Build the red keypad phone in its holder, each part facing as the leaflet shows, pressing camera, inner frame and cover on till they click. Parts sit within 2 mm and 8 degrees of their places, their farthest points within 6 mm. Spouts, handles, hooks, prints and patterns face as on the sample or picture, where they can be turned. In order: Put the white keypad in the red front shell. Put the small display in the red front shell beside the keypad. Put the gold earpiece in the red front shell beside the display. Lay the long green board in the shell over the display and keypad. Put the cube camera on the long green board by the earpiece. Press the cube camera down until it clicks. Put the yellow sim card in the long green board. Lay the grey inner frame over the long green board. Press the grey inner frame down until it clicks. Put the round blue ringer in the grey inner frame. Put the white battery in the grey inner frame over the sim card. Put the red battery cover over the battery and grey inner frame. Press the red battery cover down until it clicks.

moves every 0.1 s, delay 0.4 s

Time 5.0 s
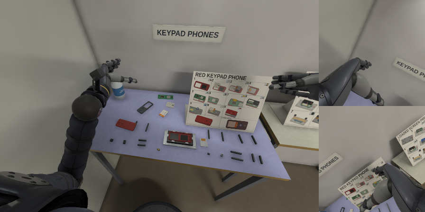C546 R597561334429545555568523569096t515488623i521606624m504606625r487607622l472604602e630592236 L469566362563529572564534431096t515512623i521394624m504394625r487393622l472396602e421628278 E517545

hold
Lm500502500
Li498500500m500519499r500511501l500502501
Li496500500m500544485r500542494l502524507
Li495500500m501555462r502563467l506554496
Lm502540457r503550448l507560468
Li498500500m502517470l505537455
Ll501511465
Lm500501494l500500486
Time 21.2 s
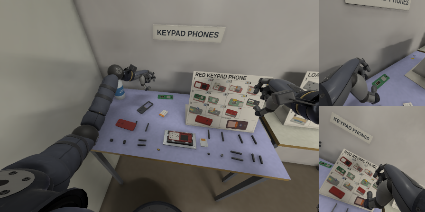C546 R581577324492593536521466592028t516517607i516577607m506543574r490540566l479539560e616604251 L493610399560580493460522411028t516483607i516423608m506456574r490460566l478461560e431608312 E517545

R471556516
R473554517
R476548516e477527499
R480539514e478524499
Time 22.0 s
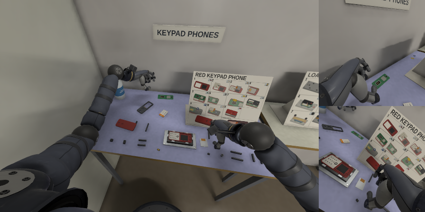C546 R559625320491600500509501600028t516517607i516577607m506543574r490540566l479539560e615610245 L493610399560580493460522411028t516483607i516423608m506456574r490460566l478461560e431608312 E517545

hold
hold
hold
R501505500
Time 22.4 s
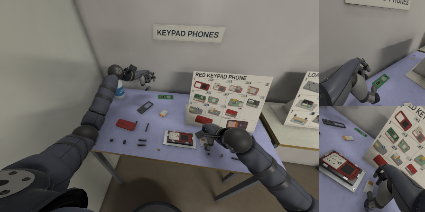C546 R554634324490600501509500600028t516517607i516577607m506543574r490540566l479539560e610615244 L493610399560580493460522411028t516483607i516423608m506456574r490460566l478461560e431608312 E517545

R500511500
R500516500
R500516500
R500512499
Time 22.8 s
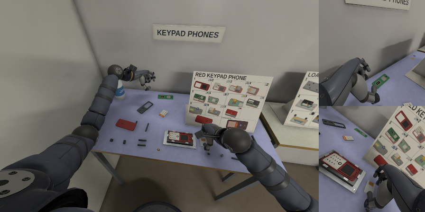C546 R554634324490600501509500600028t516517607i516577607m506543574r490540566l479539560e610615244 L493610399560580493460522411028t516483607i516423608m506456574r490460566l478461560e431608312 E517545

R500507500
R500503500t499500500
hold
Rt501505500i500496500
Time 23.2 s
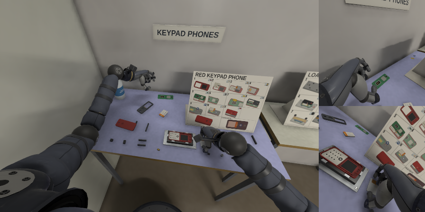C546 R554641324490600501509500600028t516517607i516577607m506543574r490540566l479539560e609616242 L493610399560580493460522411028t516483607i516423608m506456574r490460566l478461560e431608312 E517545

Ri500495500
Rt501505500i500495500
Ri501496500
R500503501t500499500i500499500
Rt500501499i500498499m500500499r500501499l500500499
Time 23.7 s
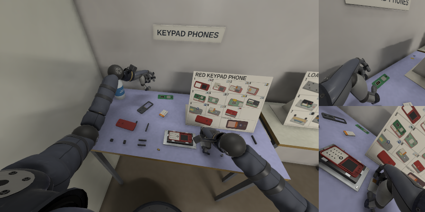C545 R554641324490600501509500600027t516518607i516576607m506543574r490540566l479539560e609617241 L493610400560580493460522411028t516483607i516423608m506456574r490460566l478461560e432608312 E517545

Rt500503500i500497499m500500497r500500497l500500497
Rl501500497
Rm500500497r500500497
Rm500500497r500500497l501501498
Rm500500497r500500497l500500498
R500502500
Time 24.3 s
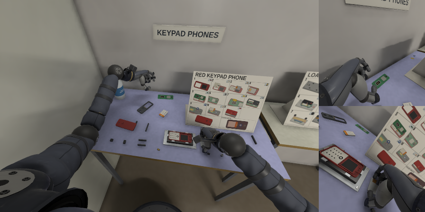C545 R554642324490600501509500600023t516520606i517572607m506543573r490540565l479539558e609617241 L493610400560580493460522411028t516483607i516423608m506456574r490460566l478461560e431608312 E517545

R500500500m500500497r500501497l500500498
R500496501
R500489501500499500500
R499481500500498500500t500504499i501495499m500501498r499501499l500501499
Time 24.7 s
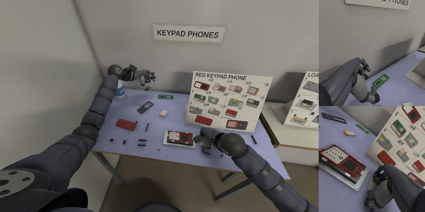C545 R554642324490600501509500600022t516520606i517572607m506543569r491540561l479540555e609617241 L493610400560580493460522411028t516483607i516423608m506456574r490460566l478461560e431608312 E517545

R496471499501492499500
R491466500502483497500
R487474501502476496500
R484486501501471496500
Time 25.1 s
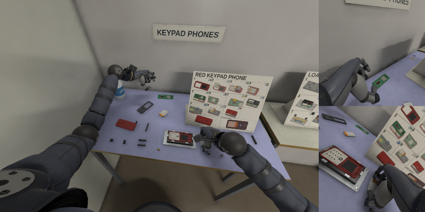C546 R554639324490600501509500600022t516520607i517572607m506543566r491541559l479540553e609616242 L493610399560580493460522411028t516483607i516423608m506456574r490460566l478461560e431608312 E517545

R483494501501468496500
R483497501501467497500
R483498501500468498500
R483499501498468498500
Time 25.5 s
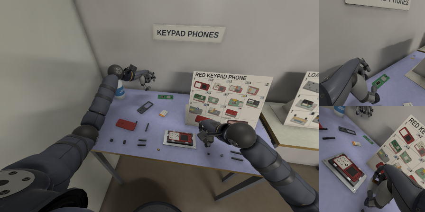C546 R551627324494600501486498599023t516520607i517572608m506544564r490541558l478541553e612611248 L493610400560580493460522411028t516483607i516423608m506456574r490460566l478461560e431608312 E517545

R484500502497468500500
R484501502496468501500
R484502501496468502500
R485503501496470503500
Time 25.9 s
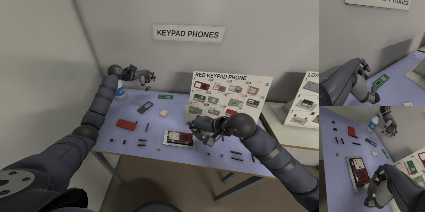C546 R543626324499600500441499581023t516520607i517572608m506544564r490541558l478541553e613606254 L493610400560580493460522411028t516483607i516423608m506456574r490460566l478461560e431608312 E517545

R487508501497475503500
R490513501498480502500
R495516500499488501500
R498513500
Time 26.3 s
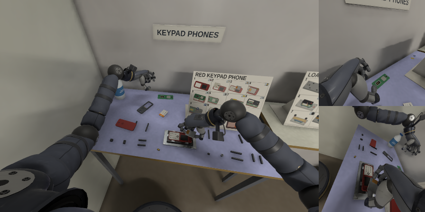C546 R536626325500600495410502544023t516520607i517572608m506544564r490541558l478541553e609602264 L493610399560580493460522411028t516483607i516423608m506456574r490460566l478461560e431608312 E517545

R500508499500499500500
hold
hold
hold
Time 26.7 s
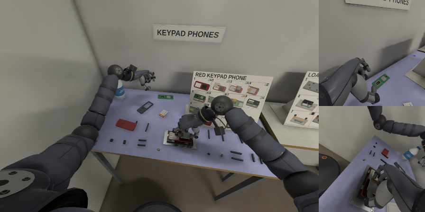C546 R532631325499600491401500515023t516520607i517572608m506544564r490541558l478541553e604602269 L493610399560580493460522411028t516483607i516423608m506456574r490460566l478461560e431608312 E517545

R500502500498501501500
R500503500497501501500
R500503500498501501500
R500502500499500501500
R500501500499500501500
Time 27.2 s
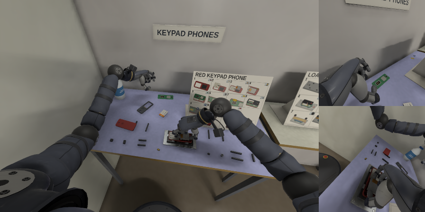C546 R532633325499600491401500514023t516520607i517572608m506544564r490541558l478541553e604603269 L493610399560580493460522411028t516483607i516423608m506456574r490460566l478461560e431608312 E517545

hold
hold
hold
hold
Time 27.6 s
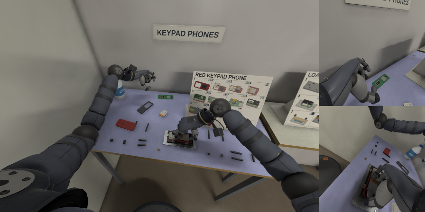C546 R532634325497599487401499515023t516520607i517572608m506544564r490541558l478541553e603604268 L493610399560580493460522411028t516483607i516423608m506456574r490460566l478461560e431608312 E517545

R500500501500500499500
R500501501501501499500
R500502501
R500502500i500497499r500501499
Rt500501500i500499500r500501500
Rt500499500i500501500r500499500
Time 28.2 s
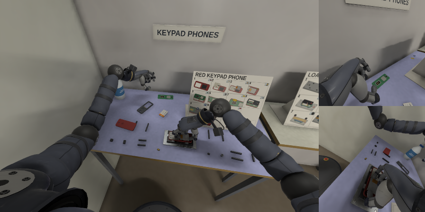C546 R532634325497599487401499516023t516520607i517572608m506544564r490541558l478541553e603604269 L493610399560580493460522411028t516483607i516423608m506456574r490460566l478461560e431608312 E517545

Rt500497500i500502500r500499500
Rt498496500i500504500
hold
Rt499497501
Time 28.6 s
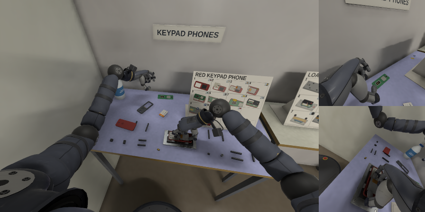C546 R532635325497599488401499516023t516520607i517572608m506544564r490542558l478541553e603604268 L493610399560580493460522411028t516483607i516423608m506456574r490460566l478461560e431608312 E517545

hold
hold
R501496499t501498500
R501491499
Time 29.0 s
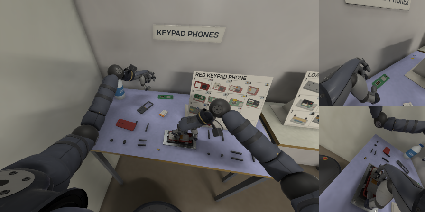C546 R532635325497599488401499516028t515517607i517575608m506544564r490541558l478541553e603604269 L493610399560580493460522411028t516483607i516423608m506456574r490460566l478461560e431608312 E517545

R500486500500500500500t501500500i500501500m500500502r500500501l500500501
R500485500t500502500i499501500m500499505r500500503l500499504
R499490500t500502499m500499507r500499504
R500497500m500500506l500500503
Rm500500505r500500502l500500502
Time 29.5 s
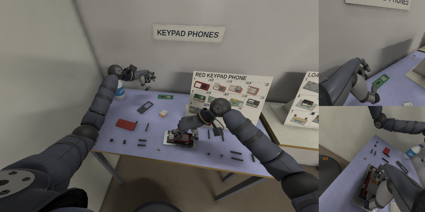C546 R532633325498599488401500516030t516515607i517576608m506544564r490541558l478541553e603603269 L493610399560580493460522411028t516483607i516423608m506456574r490460566l478461560e431608312 E517545

Rr500500502
Rr500500502l501500502
Rr500500502
R499499500t500504500i500496500r500500503l501499502
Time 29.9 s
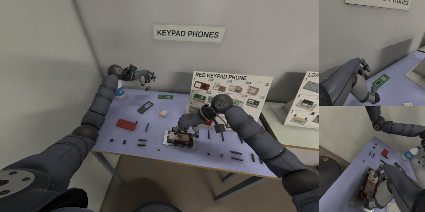C546 R532629325498599488401500516028t516517607i516577608m506543571r490540562l478540556e603602270 L493610399560580493460522411028t516483607i516423608m506456574r490460566l478461560e431608312 E517545

R495496498502501499500t501512500i501488500r500500502
R488492495506503498500i501488500
R473490489511507497500t501509500i501495500
R458490483514510497500i501496500
R449495481506513500500t500503500
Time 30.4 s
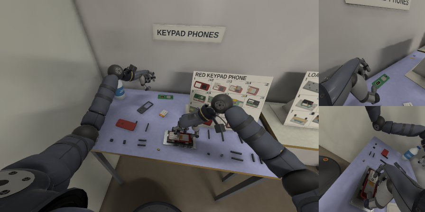C546 R532629325498599488401500516027t516518607i516576608m506543574r490540565l479540559e603602270 L493610399560580493460522411028t516483607i516423608m506456574r490460566l478461560e431608312 E517545

R448503482496514503500t499494499i500496499l500500499
R458514487491511504500t500498500i500499500
R473522492491507503500t501499499i500499499
R487522496495503502500t501504499i501497499m500500498r500500498l500501498
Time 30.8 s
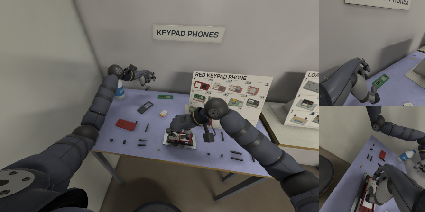C546 R521625321501600502403501526009t517530607i518566608m506543574r490540566l479539560e601603270 L493610399560580493460522411028t516483607i516423608m506456574r490460566l478461560e431608312 E517545

R496515498498501501500t500501500i500499500m500500501r500501500l500500501
R500508500t500501500i500498500m500501500r500500499l501500500
Rt500501501i499502501m500500501r500500501l500500501
hold
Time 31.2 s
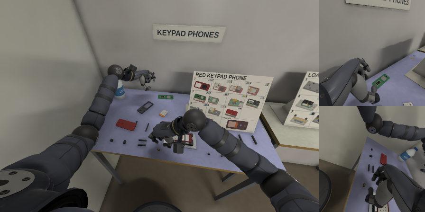C546 R503630315497600493409500541010t517528606i518563608m506543574r490540566l479539559e591610272 L493610399560580493460522411028t516483607i516423608m506456574r490460566l478461560e432608312 E517545

Rt500501500
hold
hold
R500505500
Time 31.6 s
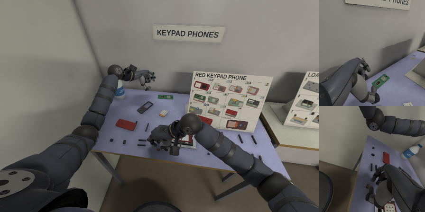C546 R502635315496600491409500542007t517531606i518562608m506543574r490540565l479539559e590612271 L493610399560580493460522411028t516483607i516423608m506456574r490460566l478461560e431608312 E517545

R500511500
R500515500
R500515500
R500512500
R500508500
hold
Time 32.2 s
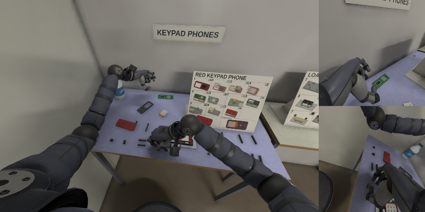C546 R502637315496600491409500542007t517531606i518563608m506543574r490540566l478539559e590612270 L493610399560580493460522411028t516483607i516423608m506456574r490460566l478461560e431608312 E517545

hold
Rt500504500i500496500
Rt500505500
Ri500496500
